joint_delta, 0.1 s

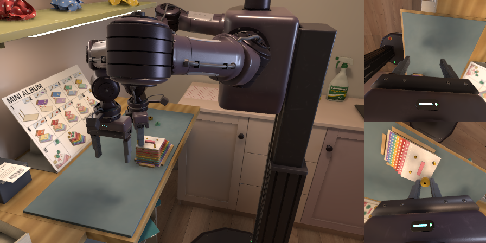R joints 97 -2 -109 91 -71 6 155, 395 78 108, 0 0 -100, -48 88 0, 25. L joints 118 61 -124 121 -76 7 56, 402 270 167, 0 0 -100, 100 -2 0, 80. Torso joints 793. Base. Camera 68 868 615, 20 -87 -46, -97 -23 2

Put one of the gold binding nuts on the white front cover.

R498501505501495498554515 L502500501501498502500500 T498 B500500500
